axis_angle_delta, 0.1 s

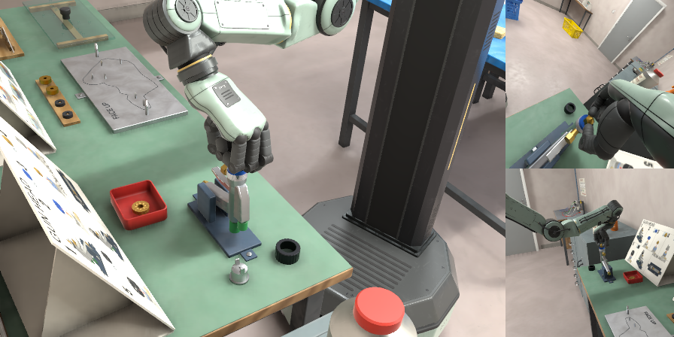R 696 11 169, 0 -1 -100, -1 100 -1, 8, tips 22 34 128, 25 71 131, 8 52 89, -13 49 80. Base. Camera 1302 503 747, -64 -48 -60, -63 77 5

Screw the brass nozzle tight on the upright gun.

position: 0.0 -0.1 -0.1; rotation: 0.00 0.00 -1.00 12.4; gripper: 0.0; thumb: 0.1 0.7 -0.3; index: 0.0 -0.4 -0.4; middle: 0.0 0.0 -0.4; ring: 0.0 0.0 -0.4
base: 0.0 0.0 0.0
